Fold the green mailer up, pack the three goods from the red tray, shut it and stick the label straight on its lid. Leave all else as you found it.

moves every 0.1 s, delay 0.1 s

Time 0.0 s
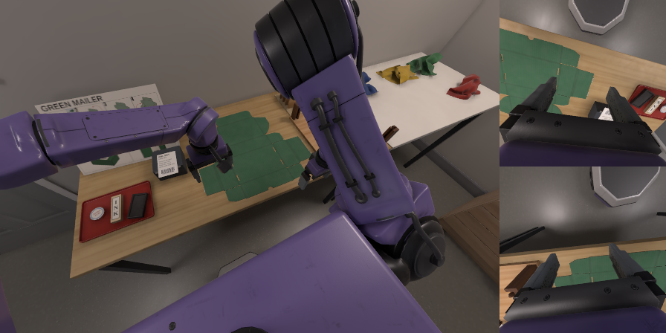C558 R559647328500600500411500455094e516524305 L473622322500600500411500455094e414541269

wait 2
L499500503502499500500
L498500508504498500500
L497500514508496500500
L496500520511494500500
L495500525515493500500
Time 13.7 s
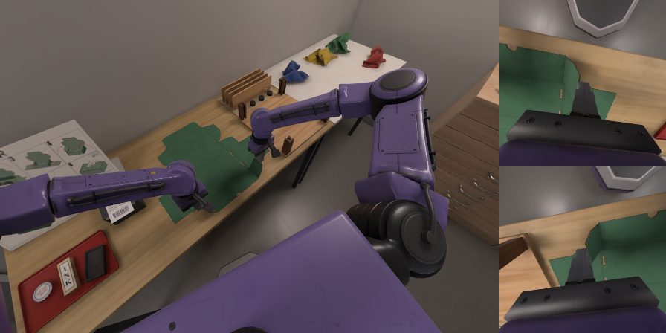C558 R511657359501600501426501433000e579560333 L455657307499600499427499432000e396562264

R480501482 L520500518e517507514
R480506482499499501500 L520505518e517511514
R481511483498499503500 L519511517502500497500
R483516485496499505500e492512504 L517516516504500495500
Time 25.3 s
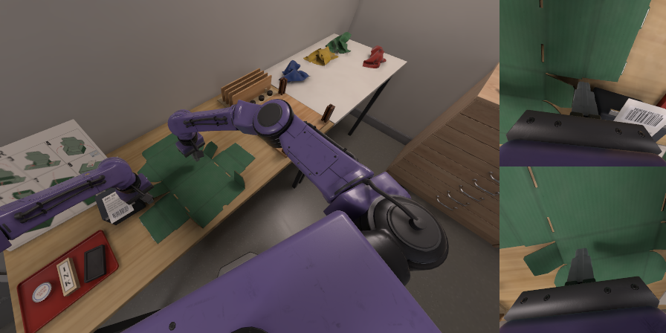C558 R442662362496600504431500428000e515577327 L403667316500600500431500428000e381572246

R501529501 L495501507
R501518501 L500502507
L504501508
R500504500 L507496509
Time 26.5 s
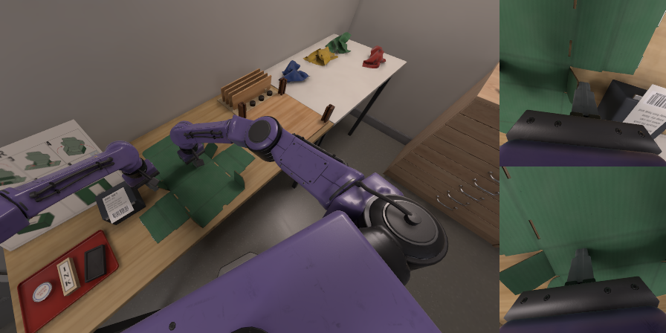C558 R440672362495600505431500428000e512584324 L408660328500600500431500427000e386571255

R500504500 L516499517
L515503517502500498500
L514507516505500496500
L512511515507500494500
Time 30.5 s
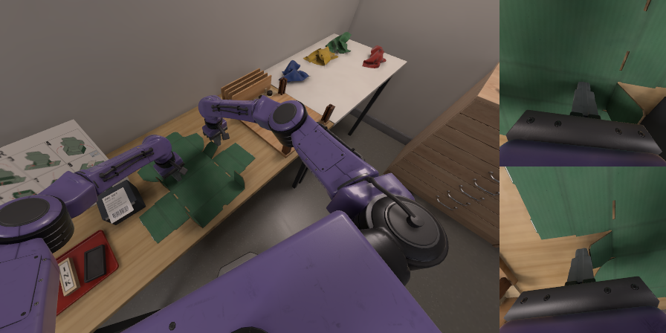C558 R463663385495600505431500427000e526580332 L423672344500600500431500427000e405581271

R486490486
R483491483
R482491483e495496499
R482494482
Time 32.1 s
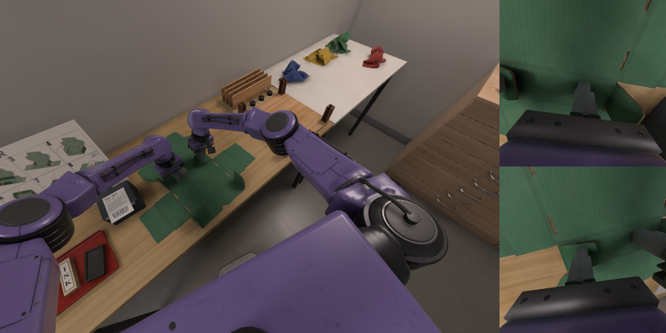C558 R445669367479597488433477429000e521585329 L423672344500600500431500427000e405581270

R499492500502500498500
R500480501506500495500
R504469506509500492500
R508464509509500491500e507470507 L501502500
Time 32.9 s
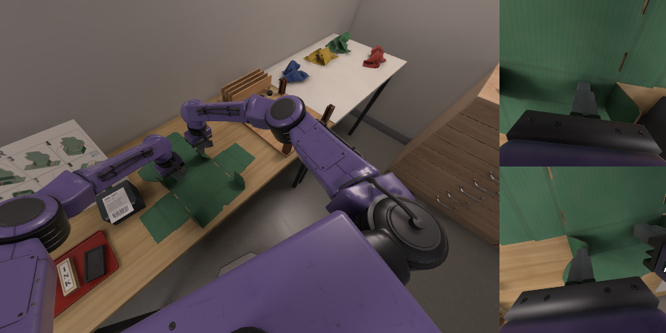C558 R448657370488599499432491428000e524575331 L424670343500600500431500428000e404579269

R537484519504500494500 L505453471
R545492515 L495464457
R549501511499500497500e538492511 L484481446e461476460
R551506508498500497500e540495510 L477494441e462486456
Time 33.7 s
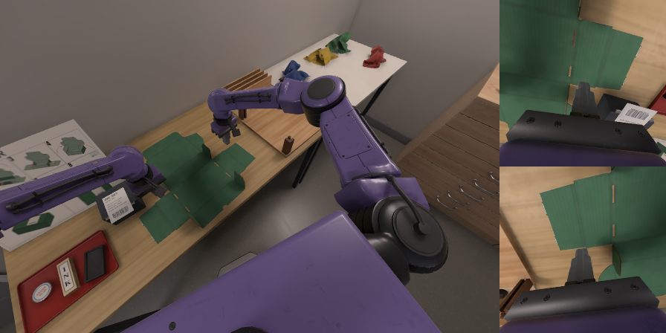C558 R477653379498600502431500427000e545567337 L418653314500600501431500428000e382563246

R544517510498500498500e526507501 L473513442e479505445
R538523513 L473521447e484512449
R527525513 L477528459e490513464
R518523512 L481529473e494514476
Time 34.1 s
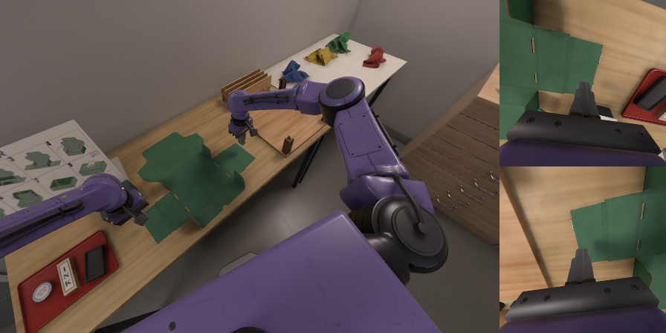C558 R493658383500600500431500427000e555569338 L409657294500600501431501428000e373565227

R509515508 L489521486e498509491
Le499505496
hold
hold
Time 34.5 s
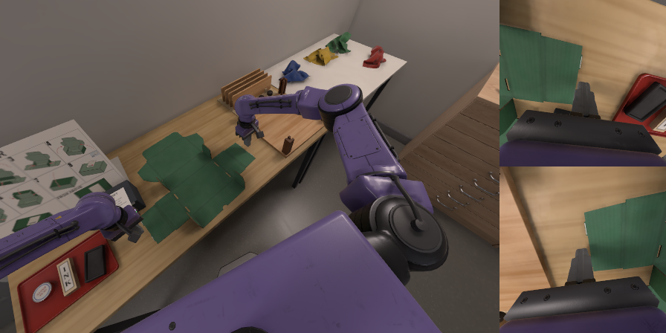C558 R498665386500600500431500427000e556573338 L404665287500600500431500428000e372569221

hold
R500511499 L500511499
R500521499 L501521499
R500526499 L501526499
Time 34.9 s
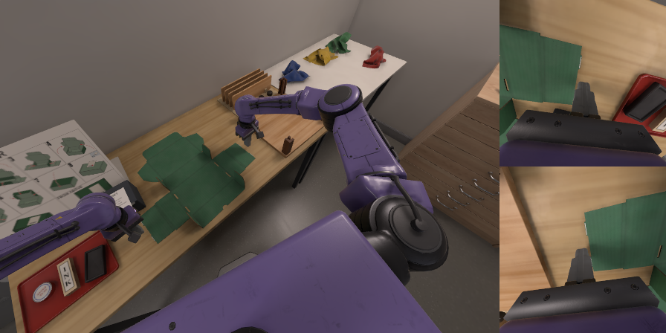C558 R498665386500600500431500427000e556573338 L404665287500600500431500427000e372569222

R499521500 L502521501
R496512496 L503512504
R494505493 L506505506
R494502493 L506501506
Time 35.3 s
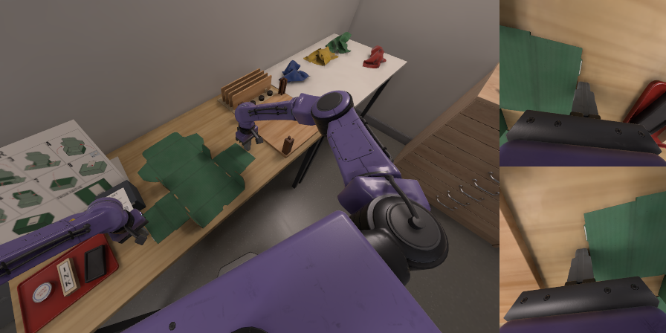C558 R498673386500600500431500427000e553577338 L404673287500600500431500427000e373571225

R496501497
R497496498 L504496505
R497490498 L504490505
R496485497 L505484506
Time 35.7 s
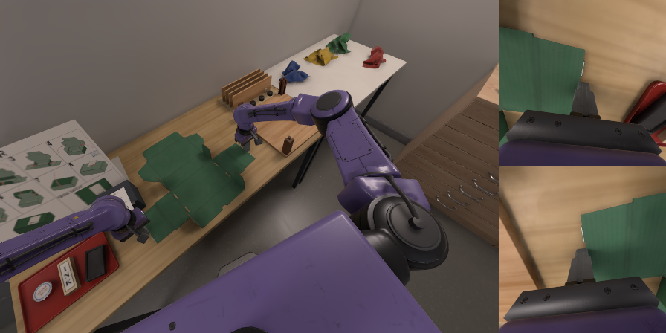C558 R497673385501600501431501428000e553576338 L405673288499600499431499428000e373571227

R494481494 L505480505
R492480491e506491500 L507478506e499493496
R490479490 L508478508e500493499
R489480488 L511479511e501493503
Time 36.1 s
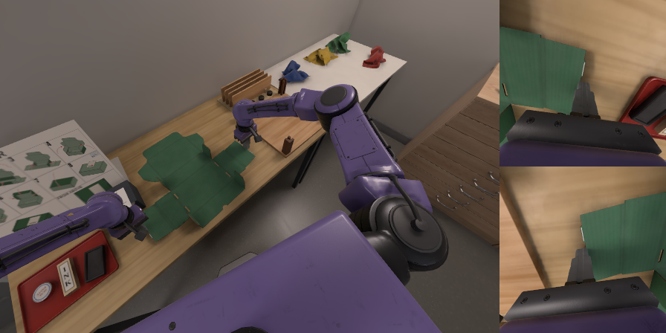C558 R496667384501600501431502428000e554573338 L406667289499600499431499428000e373568226

R486481487 L512481513e502493507
R484485484 L515484515
R483489483 L516488517
R482495482 L517494518
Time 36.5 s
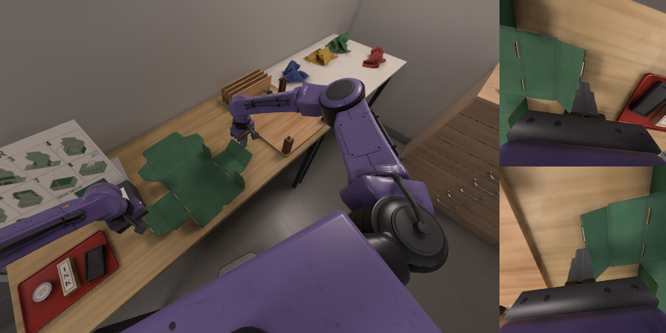C558 R493660381501600501431502428000e555569338 L409660292499600499431499428000e373566228

R483499484 L516498517
R487495488 L513495515
R490488491 L510489512
R492481491 L510482510
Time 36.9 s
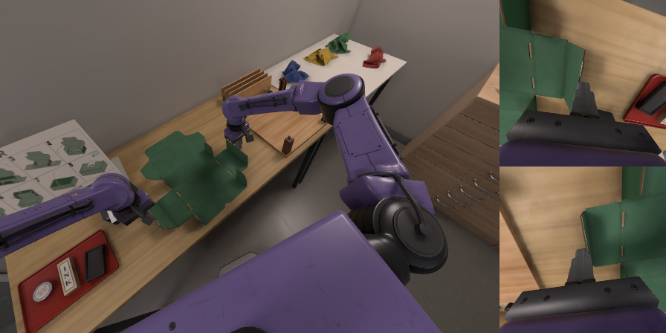C558 R488658375500600500431501427000e554566338 L414657297500600499431499427000e376564234

R490478489 L511478510e504492507
R487476485 L514477513e505492510
R483477482 L517478518
R479480478e493488498 L522480523
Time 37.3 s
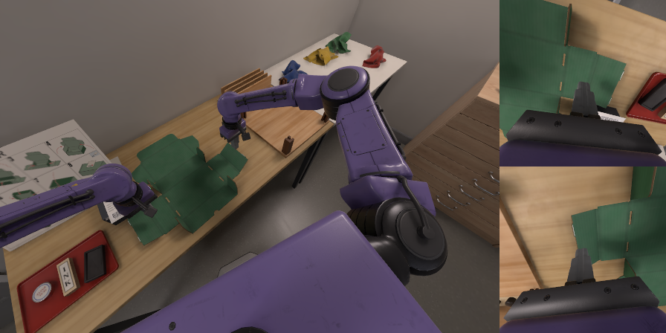C558 R484651371500600500431500427000e553562338 L418651301500600500431500428000e377561237

R476484475e489491498 L524483526
R475489473e487493498 L526488527
R476493475e485494498 L524493525
R483497482 L517496517
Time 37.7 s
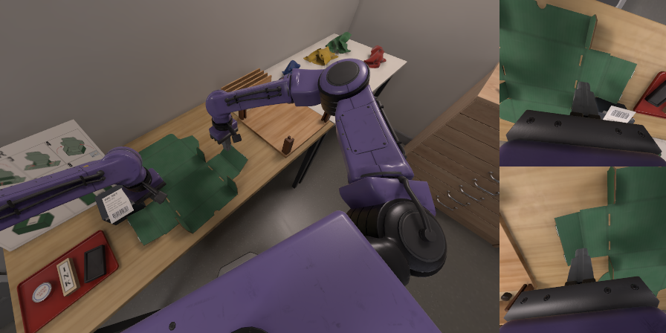C558 R477644363500600500431500427000e550558337 L425644309500600500431500427000e382558245

R493498493 L507498507
R506499506 L493499493
R516497515 L484497484
R517489513 L481489485e487497477
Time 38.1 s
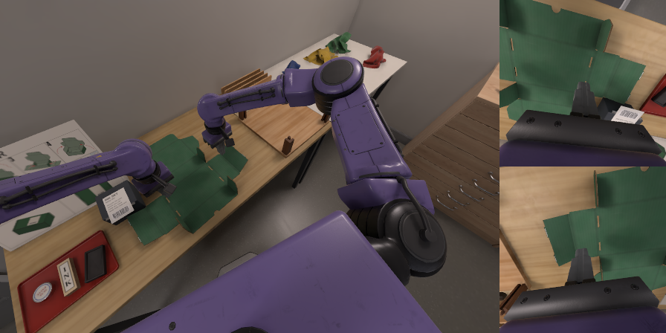C558 R473644359500600500431500427000e547557336 L429644313500600500431500428000e384557249

R511481503500499500500 L484482493500501500500
R504482488500493500500 L488483503500507501500
R499490476500486500500 L490490510500514502500
R497498464500480500500e506499500 L489498516500519502500
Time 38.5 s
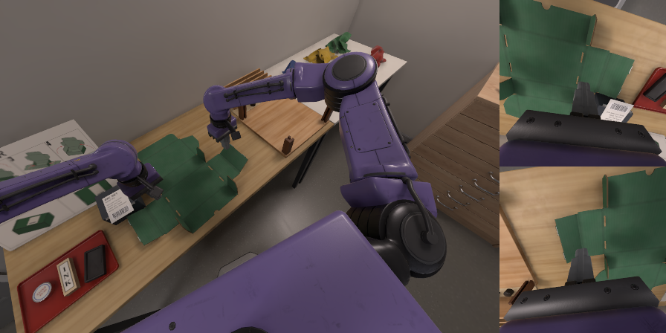C558 R477639361500600500433500426000e552554336 L423639310500600500430500429000e381556243

R495501456500478500500 L487502520500522502500
R495502451500477500500 L485502523501523502500e503510509
R495501450500477500500 L484502523501523503500e503511509
R495502449500477500500 L484502523501523503500e503513509
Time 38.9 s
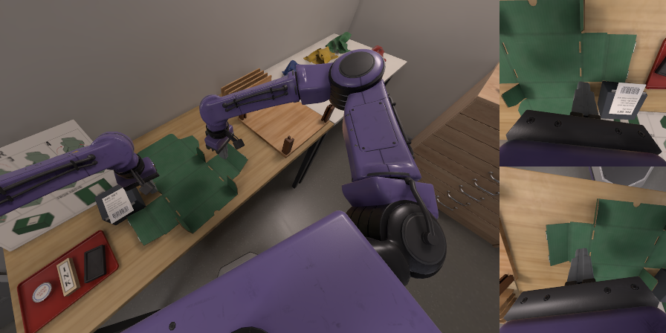C558 R476638347500600500453500412000e554553336 L419639316498600501414498448000e382557246

R494502450499477500500 L484503524501523503500
R494503451499477500500 L485503525501523503500
R493504454499476500500e487501500 L485503524501523503500
R493505456500476500500e485503500 L485503523501523503500
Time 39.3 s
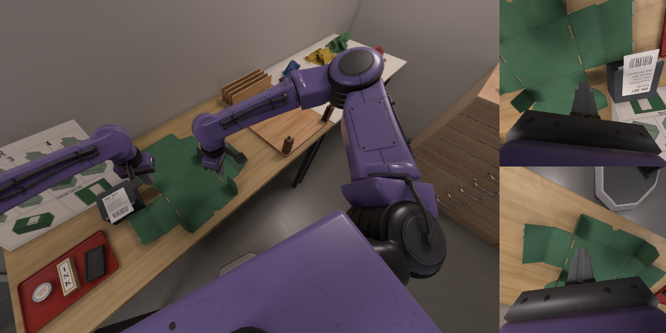C558 R474639330499600500479500402000e552552336 L413639324495600503403496474000e384561249

R492506458500477500500e483505500 L487503521501523502500
R491507461501477500500e482506500 L488505519501523502500
R490509463502477500500 L489505517501523503500
R490510466502477501500 L489508517501523503500
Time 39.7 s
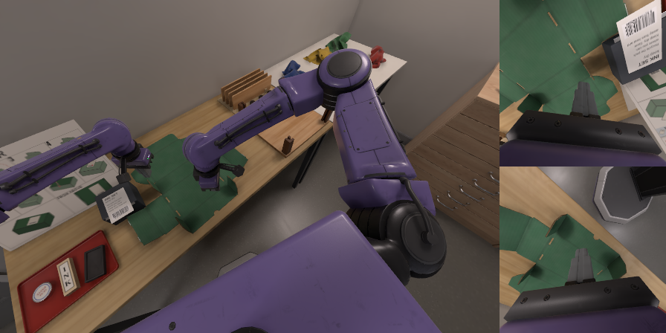C558 R471641315500600501508501400000e546554335 L409641332493600505400493502000e385565253

R489510467502477501500 L490509517501523504500
R489511469502477502500 L491511515500523504500
R488511470502477501500e477511497 L492512513500523504500e505513507
R489512470502477501500e478513497 L493513511500523504500e504514505
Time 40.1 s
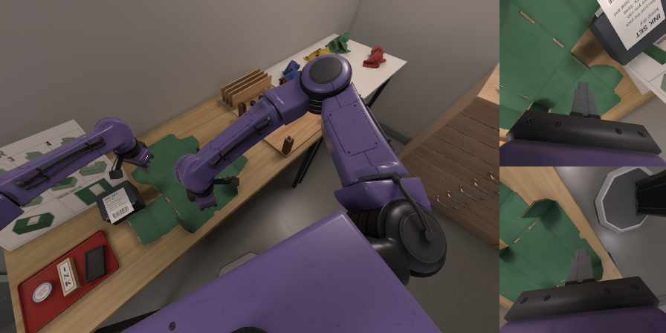C558 R468645304498600503535504406000e538556335 L405644338491599508405489529000e388568256

R488512471502477501500e477514496 L495514509500523504500e502514505
R489512473502477502500e477512494 L496514508500523504500e502511504
R490513476502478502500e480512495 L497515506500522504500e502511504
R491517480502483501500e482515495 L497518505500517504500e504512504
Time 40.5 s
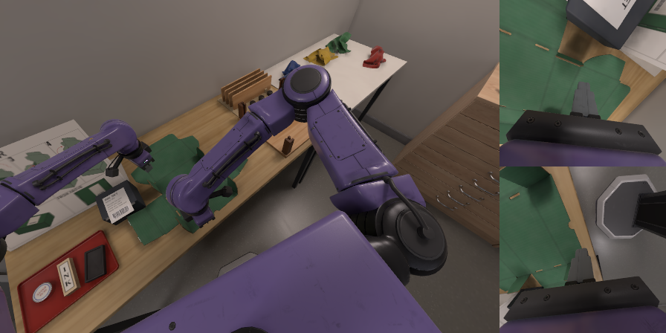C558 R464649294496600505560507420000e530560333 L403649341489599510418485555000e389573257

R492523485501489501500 L499522504500511503500
R493529492501494501500 L501528501500506501500
R495531498 L502530499
R498523501 L502523498
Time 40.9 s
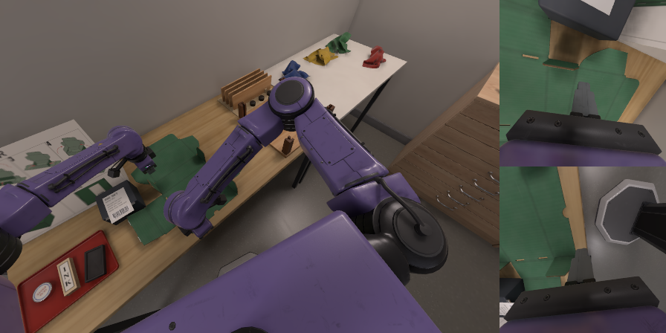C558 R461656288494600506572509431000e524566331 L402656343487599511428483567000e390577259

L501512499
hold
R500500500
hold
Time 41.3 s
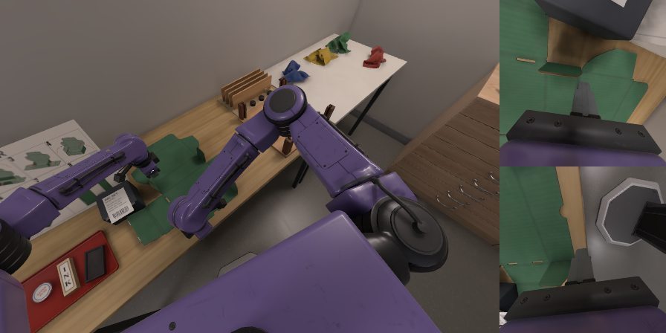C558 R460662288493600506573509432000e522569331 L403662342488599512429483568000e391579259

R498500499 L499499500
R491500495500501500500e492505496 L492499502
R483499490500502500500e484507492 L485499502500501500500
R477500486500503500500 L481500495500502500500
